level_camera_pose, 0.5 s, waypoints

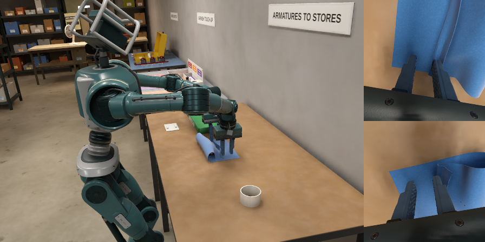R 155 605 1177, -2 100 10, -98 0 -19, 26. L 123 607 1349, 2 99 -10, -98 0 -18, 25. Base. Camera 633, -2 36 93, 100 6 0
R539651544498600510402500481026 L531652587502599490402500482025 B500500500

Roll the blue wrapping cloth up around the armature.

R541637541500600507400501491037 L531638586502599490402500482028 B499500500
